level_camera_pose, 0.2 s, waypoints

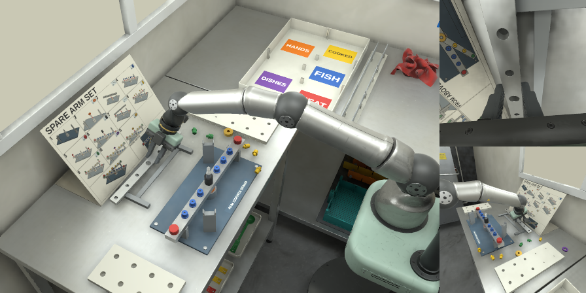R -219 1061 942, -45 86 -24, 82 28 -50, 26. Camera 1089, 0 73 68, 100 0 0
R445765486455586476582528450026

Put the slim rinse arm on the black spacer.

R445767486456587477581528449000
